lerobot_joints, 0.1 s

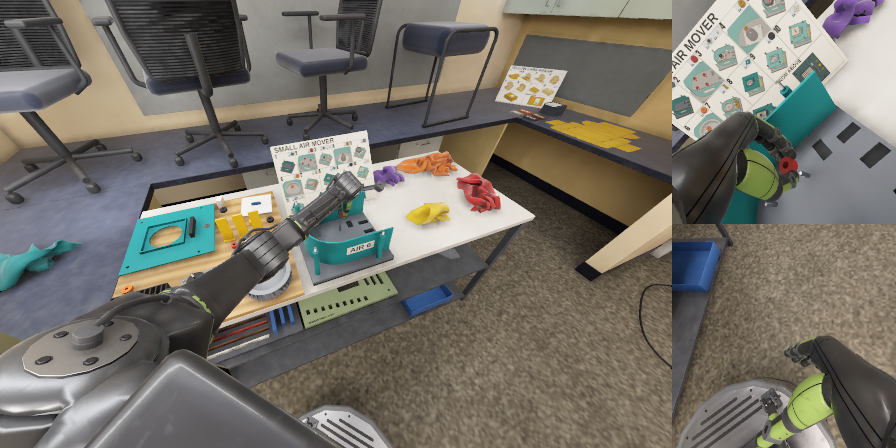R joints -31 14 0 63 84 -17 1, 141 -260 500, 16 70 -69, 54 -65 -53, 96, tips 15 -12 123, 21 106 124, 4 106 125, -13 107 122, -28 104 102. L joints 54 17 -36 55 8 -75 55, 675 281 870, 1 1 -100, -81 -59 -1, 13, tips 16 -30 124, 24 -56 125, 6 -59 125, -10 -43 56, -22 -42 51. Torso joints 455. Base. Head 25 44. Camera 96 34 1428, 65 31 -70, 43 -90 0
{"right_j1.pos": -30.9, "right_j2.pos": 13.8, "right_j3.pos": 0.5, "right_j4.pos": 63.0, "right_j5.pos": 84.5, "right_j6.pos": -17.2, "right_j7.pos": 0.6, "right_grip.pos": 100, "right_thumb_x.pos": 15.0, "right_thumb_y.pos": -12.1, "right_thumb_z.pos": 123.0, "right_index_x.pos": 21.1, "right_index_y.pos": 105.7, "right_index_z.pos": 124.2, "right_middle_x.pos": 4.0, "right_middle_y.pos": 106.4, "right_middle_z.pos": 125.3, "right_ring_x.pos": -12.5, "right_ring_y.pos": 106.8, "right_ring_z.pos": 121.6, "right_little_x.pos": -28.1, "right_little_y.pos": 104.4, "right_little_z.pos": 102.2, "left_j1.pos": 53.5, "left_j2.pos": 17.5, "left_j3.pos": -36.0, "left_j4.pos": 55.1, "left_j5.pos": 7.9, "left_j6.pos": -74.7, "left_j7.pos": 55.2, "left_grip.pos": 13, "left_thumb_x.pos": 15.5, "left_thumb_y.pos": -29.5, "left_thumb_z.pos": 124.2, "left_index_x.pos": 24.3, "left_index_y.pos": -56.1, "left_index_z.pos": 125.4, "left_middle_x.pos": 5.5, "left_middle_y.pos": -58.5, "left_middle_z.pos": 124.9, "left_ring_x.pos": -9.9, "left_ring_y.pos": -42.8, "left_ring_z.pos": 55.8, "left_little_x.pos": -21.9, "left_little_y.pos": -42.0, "left_little_z.pos": 50.9, "t1.pos": 455.0, "forward.pos": 0.0, "left.pos": 0.0, "turn_left.pos": 0.0, "pan.pos": 25.4, "tilt.pos": 44.2}

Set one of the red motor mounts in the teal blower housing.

{"right_j1.pos": -30.9, "right_j2.pos": 13.8, "right_j3.pos": 0.5, "right_j4.pos": 63.0, "right_j5.pos": 84.5, "right_j6.pos": -17.2, "right_j7.pos": 0.6, "right_grip.pos": 100, "right_thumb_x.pos": 14.9, "right_thumb_y.pos": -12.0, "right_thumb_z.pos": 123.1, "right_index_x.pos": 21.1, "right_index_y.pos": 105.6, "right_index_z.pos": 124.3, "right_middle_x.pos": 3.9, "right_middle_y.pos": 106.3, "right_middle_z.pos": 125.3, "right_ring_x.pos": -12.6, "right_ring_y.pos": 106.7, "right_ring_z.pos": 121.6, "right_little_x.pos": -28.2, "right_little_y.pos": 104.3, "right_little_z.pos": 102.2, "left_j1.pos": 52.3, "left_j2.pos": 16.5, "left_j3.pos": -36.6, "left_j4.pos": 51.1, "left_j5.pos": 7.3, "left_j6.pos": -69.9, "left_j7.pos": 56.5, "left_grip.pos": 0, "left_thumb_x.pos": 15.7, "left_thumb_y.pos": -41.8, "left_thumb_z.pos": 121.1, "left_index_x.pos": 22.9, "left_index_y.pos": -50.3, "left_index_z.pos": 123.3, "left_middle_x.pos": 5.5, "left_middle_y.pos": -52.5, "left_middle_z.pos": 121.9, "left_ring_x.pos": -10.0, "left_ring_y.pos": -43.1, "left_ring_z.pos": 55.7, "left_little_x.pos": -21.2, "left_little_y.pos": -41.1, "left_little_z.pos": 51.6, "t1.pos": 454.8, "forward.pos": 0.0, "left.pos": -0.2, "turn_left.pos": 0.0, "pan.pos": 25.4, "tilt.pos": 44.2}
